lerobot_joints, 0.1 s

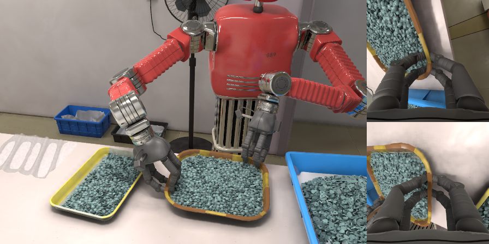R joints 76 43 -47 66 -94 93 -62, 667 -325 39, 9 42 -90, -19 -88 -43, 0, tips 18 -6 146, 18 9 146, -18 8 146, -18 -6 145. L joints 80 11 -71 100 -127 90 -136, 560 -81 38, 35 -24 -91, -74 52 -42, 1, tips 19 7 146, 18 -10 146, -18 -11 146, -18 7 146. Torso joints 267. Camera 1360 -308 609, -88 2 -48, 2 100 1
{"right_j1.pos": 76.4, "right_j2.pos": 43.1, "right_j3.pos": -47.4, "right_j4.pos": 66.2, "right_j5.pos": -94.3, "right_j6.pos": 92.9, "right_j7.pos": -61.6, "right_grip.pos": 0, "right_thumb_x.pos": 18.1, "right_thumb_y.pos": -6.5, "right_thumb_z.pos": 145.9, "right_index_x.pos": 18.4, "right_index_y.pos": 8.7, "right_index_z.pos": 146.5, "right_middle_x.pos": -18.4, "right_middle_y.pos": 7.7, "right_middle_z.pos": 145.8, "right_ring_x.pos": -18.4, "right_ring_y.pos": -6.3, "right_ring_z.pos": 145.2, "left_j1.pos": 80.0, "left_j2.pos": 11.4, "left_j3.pos": -70.5, "left_j4.pos": 99.5, "left_j5.pos": -126.9, "left_j6.pos": 89.6, "left_j7.pos": -135.8, "left_grip.pos": 1, "left_thumb_x.pos": 18.5, "left_thumb_y.pos": 6.9, "left_thumb_z.pos": 145.7, "left_index_x.pos": 18.4, "left_index_y.pos": -9.9, "left_index_z.pos": 145.5, "left_middle_x.pos": -18.4, "left_middle_y.pos": -10.6, "left_middle_z.pos": 145.8, "left_ring_x.pos": -18.4, "left_ring_y.pos": 6.8, "left_ring_z.pos": 146.3, "t1.pos": 267.2}

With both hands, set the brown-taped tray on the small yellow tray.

{"right_j1.pos": 79.0, "right_j2.pos": 43.1, "right_j3.pos": -47.3, "right_j4.pos": 66.1, "right_j5.pos": -94.1, "right_j6.pos": 95.3, "right_j7.pos": -60.4, "right_grip.pos": 0, "right_thumb_x.pos": 18.4, "right_thumb_y.pos": 6.8, "right_thumb_z.pos": 139.7, "right_index_x.pos": 18.4, "right_index_y.pos": -11.3, "right_index_z.pos": 136.9, "right_middle_x.pos": -18.4, "right_middle_y.pos": -10.9, "right_middle_z.pos": 136.7, "right_ring_x.pos": -18.4, "right_ring_y.pos": 11.1, "right_ring_z.pos": 136.3, "left_j1.pos": 82.4, "left_j2.pos": 10.8, "left_j3.pos": -69.1, "left_j4.pos": 99.7, "left_j5.pos": -124.5, "left_j6.pos": 92.2, "left_j7.pos": -135.6, "left_grip.pos": 0, "left_thumb_x.pos": 18.4, "left_thumb_y.pos": -4.5, "left_thumb_z.pos": 140.2, "left_index_x.pos": 18.4, "left_index_y.pos": 9.5, "left_index_z.pos": 136.2, "left_middle_x.pos": -18.4, "left_middle_y.pos": 8.5, "left_middle_z.pos": 136.3, "left_ring_x.pos": -18.4, "left_ring_y.pos": -12.7, "left_ring_z.pos": 136.1, "t1.pos": 267.7}
